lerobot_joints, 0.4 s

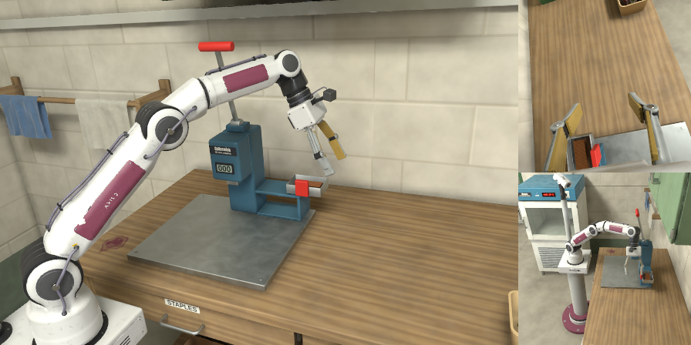R joints 34 43 40 159 -79 59, 548 -480 246, 4 -45 -89, -100 2 -5, 90. Camera -494 -783 699, 82 41 -40, 42 -91 -8
{"j1.pos": 34.4, "j2.pos": 43.2, "j3.pos": 40.4, "j4.pos": 158.9, "j5.pos": -79.4, "j6.pos": 58.5, "grip.pos": 62}

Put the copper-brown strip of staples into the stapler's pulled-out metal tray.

{"j1.pos": 37.0, "j2.pos": 42.7, "j3.pos": 39.5, "j4.pos": 158.9, "j5.pos": -79.9, "j6.pos": 55.4, "grip.pos": 62}
